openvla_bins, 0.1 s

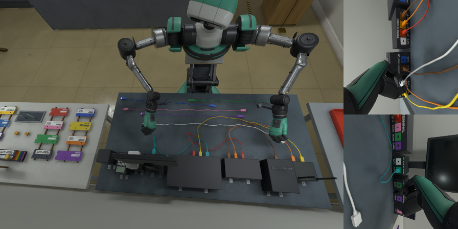R -161 97 904, -58 57 58, 39 82 -41, 11, tips 15 29 124, 16 65 126, 6 44 73, -10 40 64, -21 40 58. L 578 134 819, 61 67 43, 61 -74 28, 5, tips 15 -32 125, 16 -58 126, 7 -45 63, -10 -43 57, -22 -42 51. Base. Camera 939, -8 -41 -91

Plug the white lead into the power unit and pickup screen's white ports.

126 120 133 129 133 139 39 128 128 128 128 128 128 128 128 128 128 128 129 128 128 129 128 128 128 128 128 128 0 128 128 128 128 128 128 128 128 128 128 128 128 128 128 128 128 128 128
